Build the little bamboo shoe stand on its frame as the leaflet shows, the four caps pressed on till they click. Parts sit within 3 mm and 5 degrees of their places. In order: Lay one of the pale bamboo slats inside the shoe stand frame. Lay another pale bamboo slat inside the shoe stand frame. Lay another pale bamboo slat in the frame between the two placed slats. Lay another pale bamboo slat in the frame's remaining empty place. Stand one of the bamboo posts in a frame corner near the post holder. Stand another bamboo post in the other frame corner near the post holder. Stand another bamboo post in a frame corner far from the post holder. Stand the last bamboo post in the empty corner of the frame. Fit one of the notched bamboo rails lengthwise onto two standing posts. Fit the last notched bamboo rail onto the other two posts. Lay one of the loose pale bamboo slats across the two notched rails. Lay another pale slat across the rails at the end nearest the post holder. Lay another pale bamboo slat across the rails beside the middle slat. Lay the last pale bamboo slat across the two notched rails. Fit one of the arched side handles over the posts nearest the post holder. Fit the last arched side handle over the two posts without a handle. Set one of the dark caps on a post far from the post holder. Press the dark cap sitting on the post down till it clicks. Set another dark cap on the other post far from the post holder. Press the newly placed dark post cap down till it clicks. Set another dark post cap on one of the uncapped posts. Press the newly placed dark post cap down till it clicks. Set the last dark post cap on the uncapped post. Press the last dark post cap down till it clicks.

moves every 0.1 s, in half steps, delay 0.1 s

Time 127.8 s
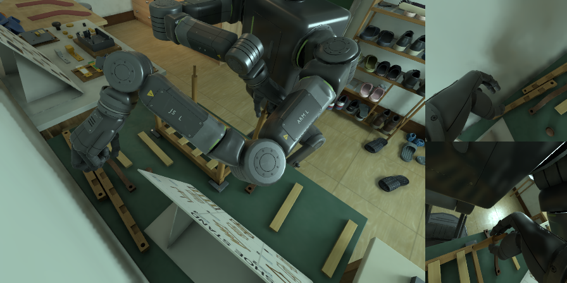C549 R550611376499600501600501502015t514528624i524558626m506558626r490542559l479541554e472566427 L445605324500600500577500564035t515478625i524429625m506428625r490459567l479461559e531593318

hold
hold
hold
R503498503
R505498504
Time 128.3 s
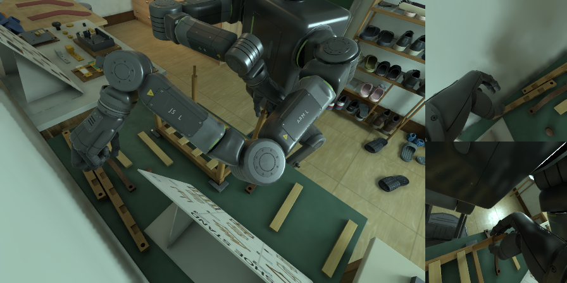C549 R550611376499600501600501502015t514528624i524558626m506558626r490542559l479541554e472566427 L445605324500600500577500564035t515478625i524429625m506428625r490459567l479461559e531593318

R505500504
R502504504
R500506503
R500508503
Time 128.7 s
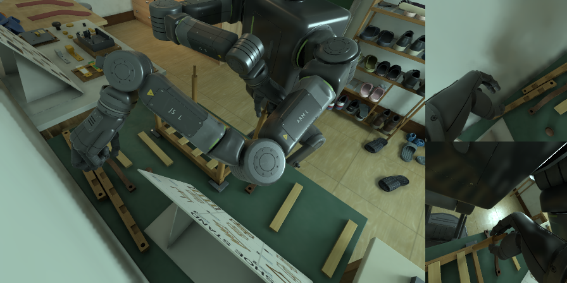C549 R551611377499600501600501502015t514528624i524558626m506558626r490542559l479541554e472566427 L445604324500600500577500564035t515478625i524429625m506428625r490459567l479461559e531593318

R499510502
R499510502500498500500t502507499
R499510502
R500510503501500498500t502506499i499495498
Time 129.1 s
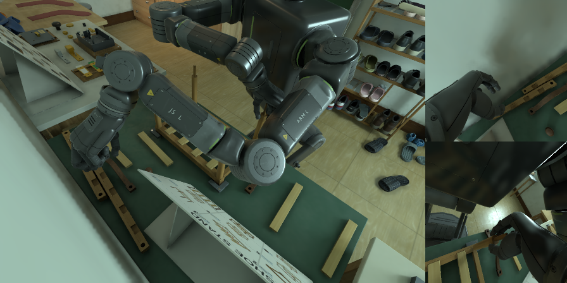C549 R550614376500600501600500502015t515527624i524558626m506558626r490542559l479541554e472568427 L445605324500600500577500564035t515478625i524429625m506428625r490459567l479461559e531593318

R500510503
R499510502r500499501l500499501
R499510502
R500508503
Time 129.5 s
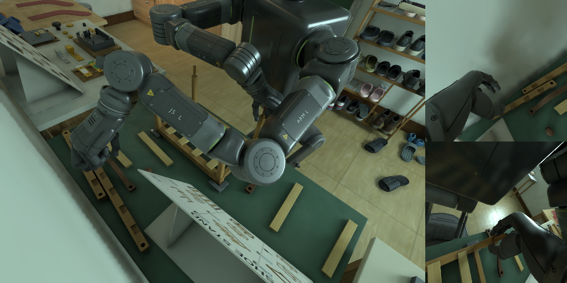C549 R550616376500600501600500502016t515527625i524558626m506558626r490542560l478540554e472570427 L445605324500600500577500564035t515478625i524429625m506428625r490459567l479461559e531593318

R500502503
hold
hold
Le504492495
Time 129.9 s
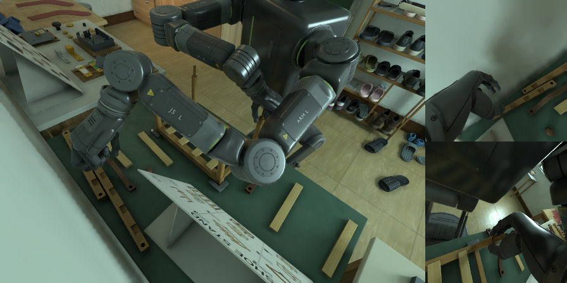C549 R550617376500600501600500502016t515527625i524558626m506558625r490541560l478540554e472570427 L445604324500600500577500564035t515478625i524429625m506428625r490459567l479461559e531593318

Le508474483
L500496503e511458473
Le513452472
Le513450474
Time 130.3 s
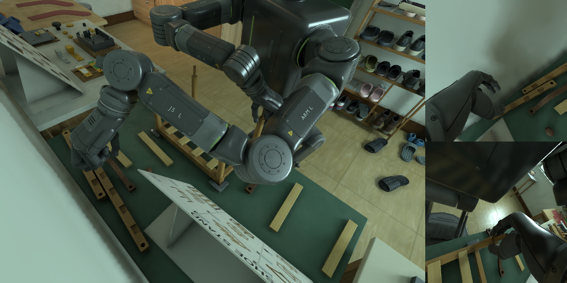C549 R550617376500600501600500502016t515527625i524558626m506558625r490541560l478540554e472570427 L445605325500600500577500564035t515478625i524429625m506428625r490459567l479461559e533586313

Le512448476
Le512448479
Le509460486
hold
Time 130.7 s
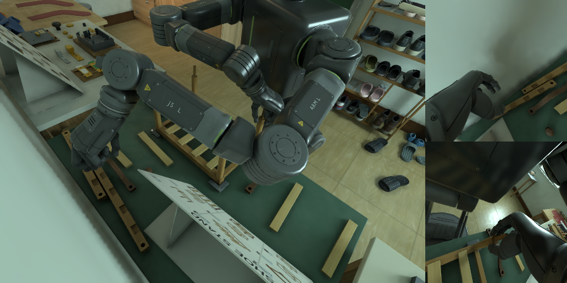C549 R550617376500600501600500502016t515527625i524558626m506558625r490541560l478540554e472569427 L445604324500600500577500564035t515478625i524429625m506428625r490459567l479461559e535576309

hold
Rt500506499i499496499m500499500
Rt500503500i500498500
R502496501t500499500i500500499m500500499
Ri500501500m500501500
Rt500498500i500502500m500502500
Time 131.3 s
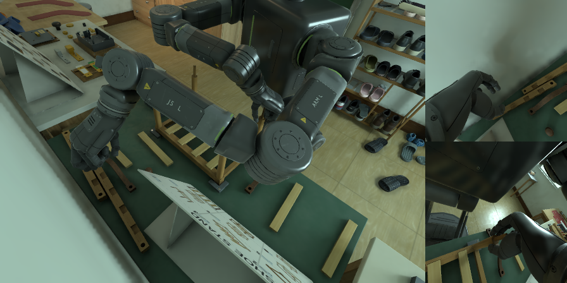C549 R550617376500600501600500502017t515526625i524559626m506558625r490541560l478540554e472569427 L445604324500600500577500564035t515478625i524429625m506428625r490459567l479461559e535575309

Rt500498500i500503500m500503500
R502496504t501500500i500500499m500501500
R502488504t500496500i500508500m500508500r500500502l500500502
R500478503t500493500i500511500m500511500
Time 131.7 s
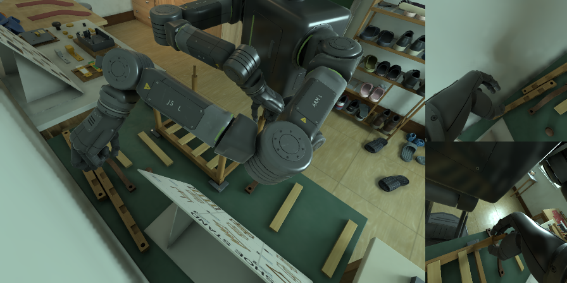C549 R550616376500600501600500502021t515525625i524560625m506561625r490541560l478540555e472569427 L445604324500600500577500564035t515478625i524429625m506428625r490459567l479461559e535575309

R499460502500504500500t500495500m500510500r500500503l500500503
R497444503500510500500t500499500e495464506
R489428504500520500500t500502500r500500502e489438517
R476420504500526500500r500500502l501500501e480436531
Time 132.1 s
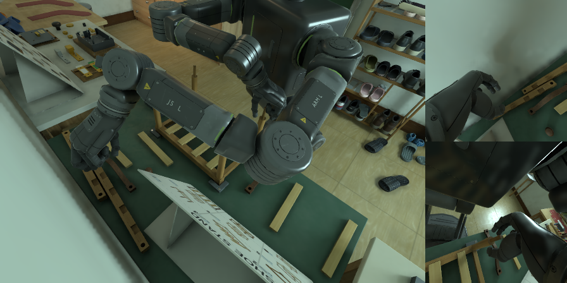C549 R550608376500600501600500497036t515520625i524571626m506571626r490541563l478540558e471562429 L445604324500600500577500564035t515478625i524429625m506428625r490459567l479461559e535575309

R456430503500528500500e475448544
R439450502500528500500l500500501
R418476503500532500500r500499501l500499501
R402498503500534500500
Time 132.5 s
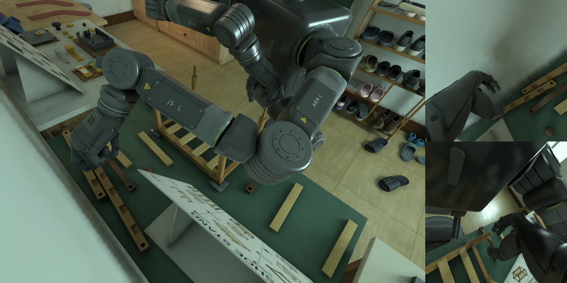C549 R540595376501600501598500478035t515521625i524572626m506572626r490541565l478540559e465554439 L445604325500600500577500564035t515478625i524429625m506428625r490459567l479461559e535575309

R394518504500536500500
R395530503500536500500e469514573
R396538501500538500500
R396540501499538502500
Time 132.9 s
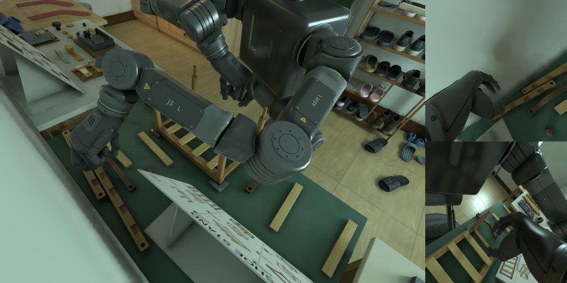C549 R518600377501600501589499454035t515521625i524572626m506572626r490540566l479539559e458558454 L445605325500600500577500564035t515478625i524429625m506428625r490459567l479461559e535576309

R398542499499538502500
R398544499500536503500e488518552
R399544498502536501500e492516545
R396540495499538502500e494516539
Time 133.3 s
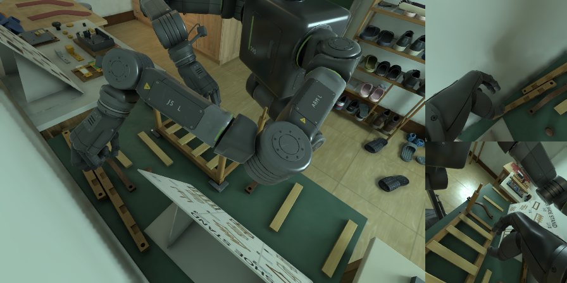C549 R497609376501600501574500433035t515521625i524572626m506572626r490540566l479539559e456562465 L445604325500600500577500564035t515478625i524429625m506428625r490459567l479461559e535575309

R396538495499538502500e495518535
R396538495499538502500e497518526
R396536495499536502500e498516519
R396536495499536502500e499516514 L502498501
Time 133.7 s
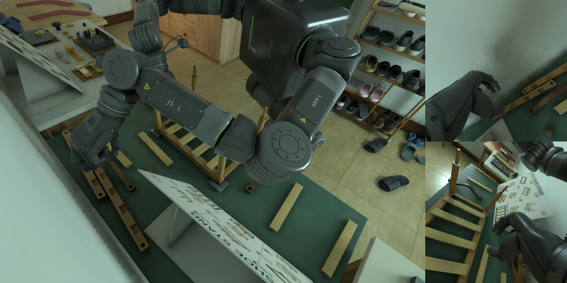C549 R476617375501600500553500415035t515521625i524572626m506572626r490540566l479539559e455566471 L445604325500600500577500564035t515478625i524429625m506428625r490459567l479461559e535576309

R397536494502536501500e500516503 L502508501
R395536493502538501500e501516498 L499518502
R397538491499538502500e501518493 L496542502
R400540494499538502500 L494564501
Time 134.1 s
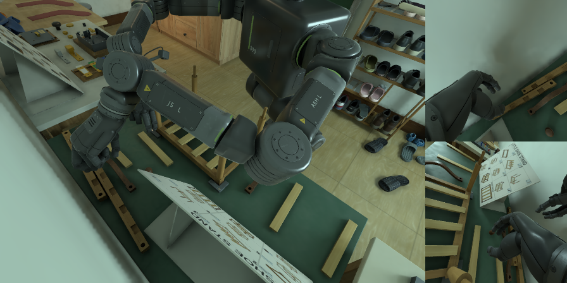C549 R454625373501600501530500405035t515521625i524572626m506572626r490540566l479539559e455569471 L445607325500600500577500564035t515478625i524429625m506428625r490459567l479461559e535578309

R400540494499536502500 L493586499
R400542496500536503500 L494600498e507542508
R404546497500536503500 L494606498e505542509
R412546498499534502500 L495602496e504542511
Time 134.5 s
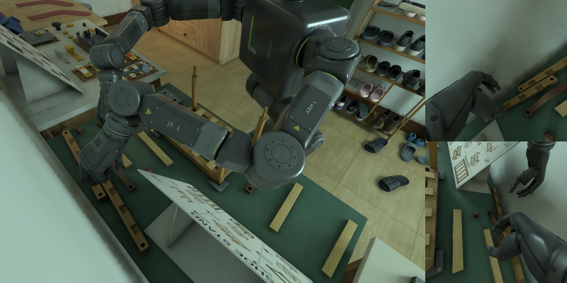C549 R434634372501600500504500400035t515521625i524572626m506572626r490540566l479539559e456574467 L443626324500600500577500564035t515478625i524429625m506428625r490459567l479461559e536586311

R428546501499530502500 L494588495e501538514
R442538502499524502500 L492568491
R463524501500516503500 L490542490
R479516504502510501500 L495528493
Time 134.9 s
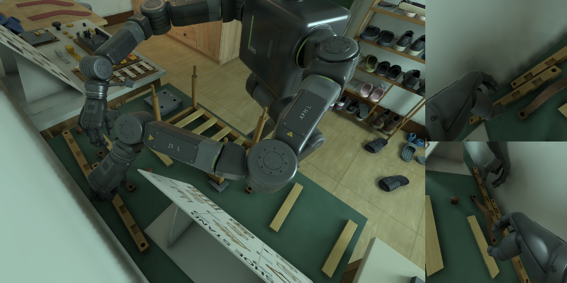C549 R419643372501600500485500401035t515521625i524572626m506572626r490540566l479539559e457578462 L441642322500600500577500564035t515478625i524429625m506428625r490459567l479461559e536592313

R492506501 L497510497
hold
R502496501499500502500
hold
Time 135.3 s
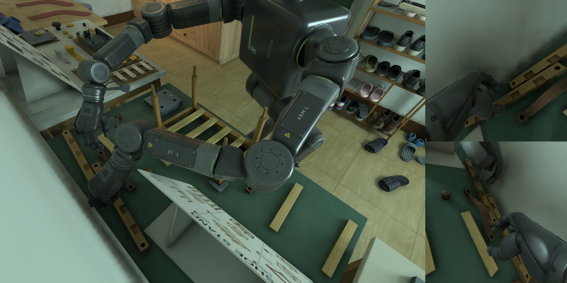C549 R417644372501600501482501402035t515521625i524572626m506572626r490540566l479539559e458579461 L441645321500600500577500564035t515478625i524429625m506428625r490459567l479461559e536593314

hold
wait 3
R503498500
R504498498
hold
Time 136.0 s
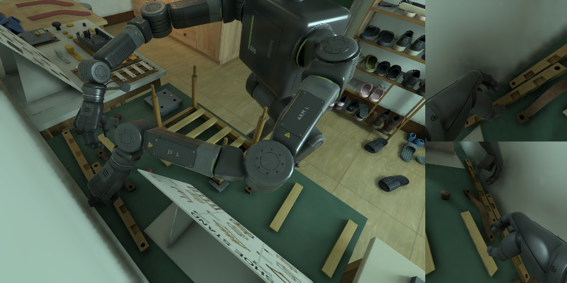C549 R417644372500600500482500402035t515521625i524572626m506572626r490540566l479539559e458579461 L441645321500600500577500564035t515478625i524429625m506428625r490459567l479461559e536593314

hold
hold
L502510501
L502522501
L503534503
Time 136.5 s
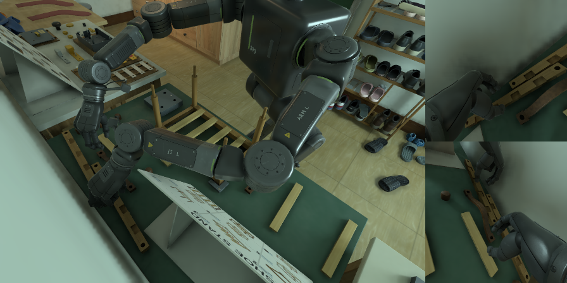C549 R418644371500600500482500402035t515521625i524572626m506572626r490540566l479539559e458579461 L441646321500600500577500564035t515478625i524429625m506428625r490459567l479461559e536594314

L502534501
L502532501
L502522501t500497500i500502500m500502500
L502512501499500502500t500494500i500504500m500504500
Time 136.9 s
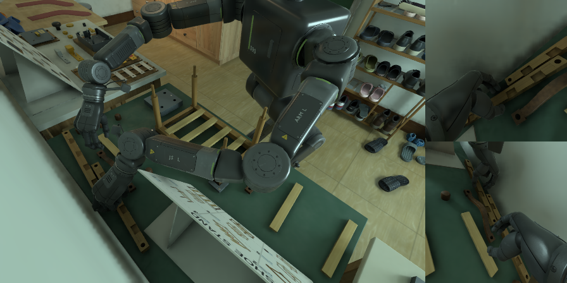C549 R418644371500600500482500402035t515521625i524572626m506572626r490540566l479539559e458579461 L441653321500600500577500564035t515478625i524429625m506428625r490459567l479461559e536597315

L502506501i500504500m500504500
Lt500495500i500504500m500504500
Lt500495500i500504500m500504500
L500496503t499500500i500504500m500504500
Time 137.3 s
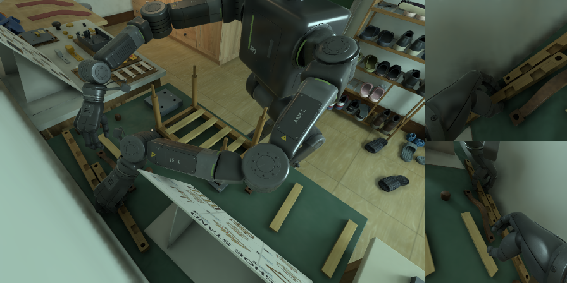C549 R418644371500600500482500402035t515521625i524572626m506572626r490540566l479539559e458579461 L441655321499600500577501564024t515472625i524433625m506433625r490459567l479461559e537597316

Li500505500m500504500
Lt500496499i499501500m500501500r500500499
Lt501487497i499502499m500502499r500500498l500500499
Lt502480494i499505498m500504498r500500497l500500497
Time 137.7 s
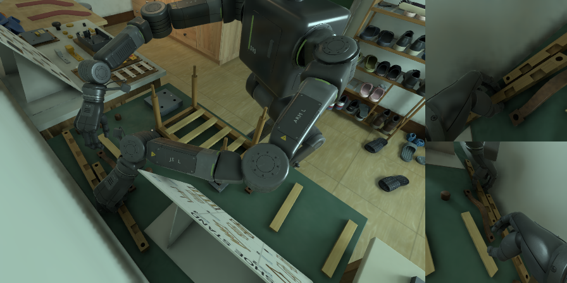C549 R417644371500600500482500402035t515521625i524572626m506572626r490540566l479539559e458579461 L441655321499600500577501564022t515472625i524436626m506435625r490459566l479461559e536597316

Lt502481494i499508497m500507497r500500497l501500497
Lm500509497r500500497
Lt502484495i499510497r500500497l501499498
Lr500500497l500500498
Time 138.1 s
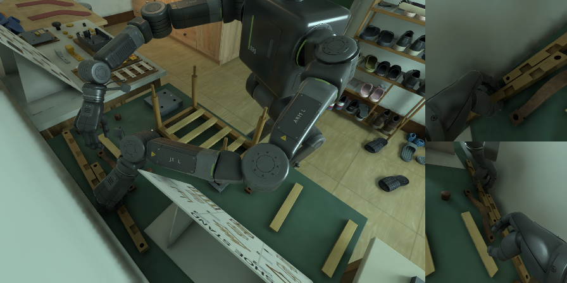C549 R418644371500600500482500402035t515521625i524572626m506572626r490540566l479539559e458579461 L441655321499600500577501564019t515469624i524435625m506434625r490460563l479461556e536597316

Lr500500497l500500498
L502496501r500500497l500500498
L502488501
L502478501i498509498r500499497l500499498
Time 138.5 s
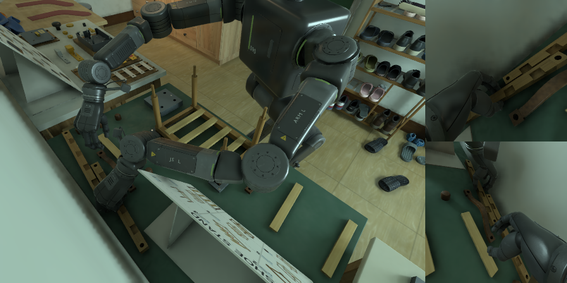C549 R418644371500600500482500402035t515521625i524572626m506572626r490540566l479539559e458579461 L441655321500600500577501564019t515469624i524435625m506435625r490460559l479460553e537597316

L504464498
L509454495e503476484
L523436488
L535420485t501484495r500499499l500499499
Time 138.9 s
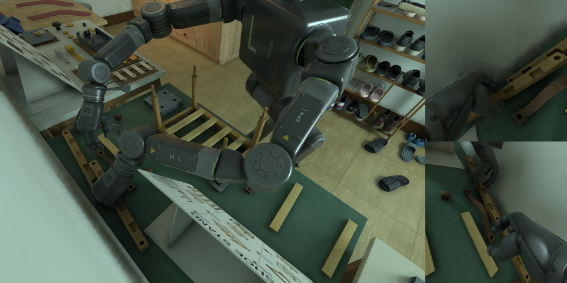C549 R418644371500600500482500402035t515521625i524572626m506572626r490540566l479539559e458579461 L442648321499600500577501564019t515469624i523435626m506435625r490459557l478459552e538593312

L546406488
R503496503 L548400501500506500500
L544398512500516500500m499508496r499498499
L536406522500528497500e527456473
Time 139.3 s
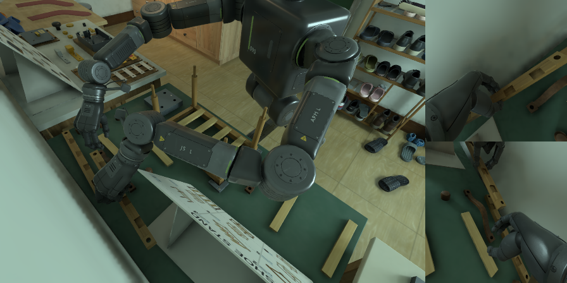C549 R418644371500600500482500402035t515521625i524572626m506572626r490540566l479539559e458579461 L450630319499600500578501562019t515469624i523435626m506435625r490458556l478458551e546586305

L528420525500536497500
L524436524500540500500
L520446526500540500500
L520448526500540500500
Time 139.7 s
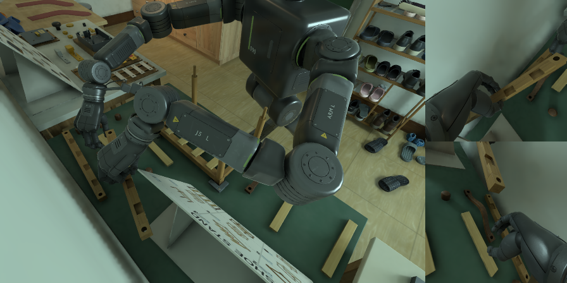C549 R418644372500600500482500402035t515521625i524572626m506572626r490540566l479539559e458579461 L456615324499600499591501541019t515469624i523435626m506435625r489457556l478458551e551580301

L520454532500540500500
L523454532500540500500
L524458534500540500500
L525460536501538498500
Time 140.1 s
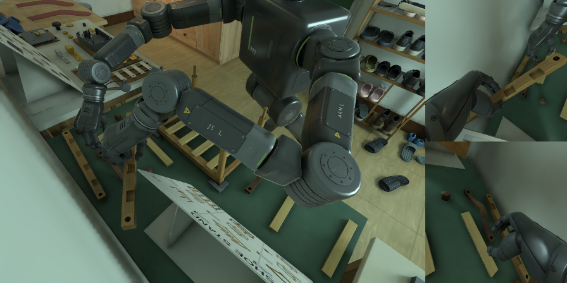C549 R418644371500600500482500402035t515521625i524572626m506572626r490540566l479539559e458579461 L460606329499600499599501514019t515469624i523435626m505435625r489457556l478458551e554577299

L525462539501540498500
L527466540500540500500
L529470541502540501500
L530472542500538500500e508488496
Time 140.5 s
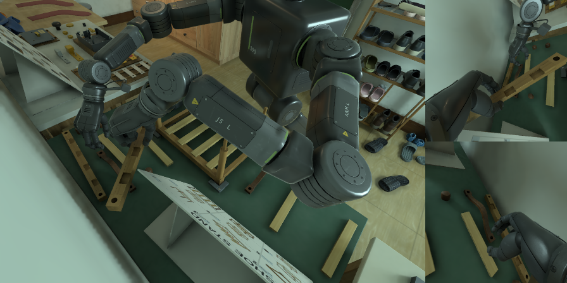C549 R418644371500600500482500402035t515521625i524572626m506572626r490540566l479539559e458579461 L465599337499600500599501486019t515469624i523435626m505435625r489457556l478458551e556575298

L530474542500538500500
L532476544500540500500
L532480544501540498500
L533482545501540498500
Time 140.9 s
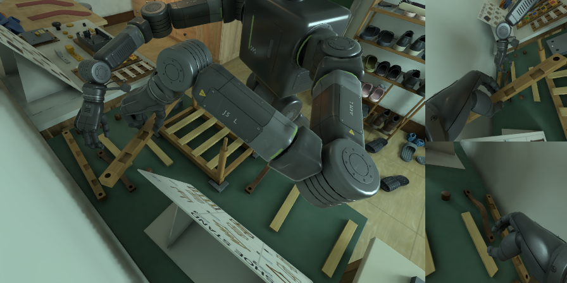C549 R418644371500600500482500402035t515521625i524572626m506572626r490540566l479539559e458579461 L471595345499600500591501460019t515469624i523435626m505435625r489457556l478458551e557573298

L532484546500540500500
L533486545500540500500
L535488546500540500500
L535490546501538498500
